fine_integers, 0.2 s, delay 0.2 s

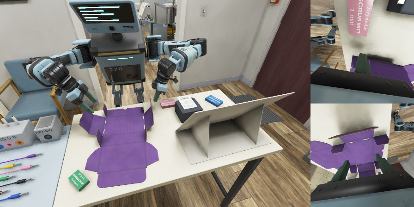R 576 -137 145, 1 45 -90, -100 1 -1, 78. L 495 189 78, -1 -29 -96, 100 -2 0, 0. Base. Camera 1202 92 618, -77 10 -62, 15 99 -2
57633,-13695,14481,-19534,19693,4539,7777,49520,18906,7814,20813,20437,-3119,0,0,0,0

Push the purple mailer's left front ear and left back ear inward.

57377,-4698,10141,-19390,19546,4718,7777,46257,14583,8830,21246,20909,-2433,61,1,-14,-3
